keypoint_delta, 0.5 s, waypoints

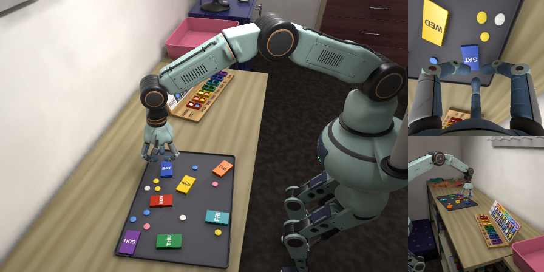R -135 680 698, 0 100 0, -88 0 47, 22, tips 0 -19 132, 16 9 132, -16 9 132. Base. Camera 741, 0 64 77, 100 0 0

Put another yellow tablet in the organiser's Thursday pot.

R485524452494501500502501497t500499500i500500500m500500500
